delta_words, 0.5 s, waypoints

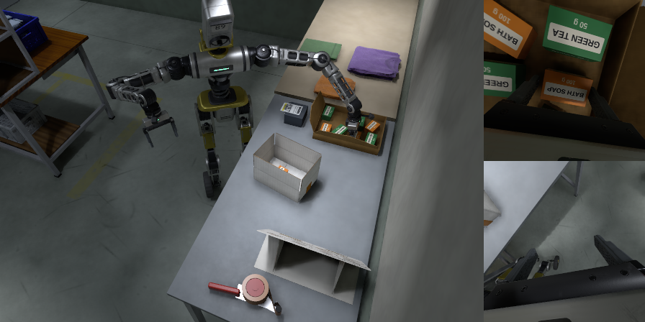R -401 1104 1039, 17 94 -29, -86 0 -51, 110. L 575 1382 1285, 21 97 -11, -43 0 -90, 92. Base. Camera 1411, -3 77 63, 100 4 0

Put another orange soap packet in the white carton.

R right 0 L down 2 tipaway 0 close 21 B500500500
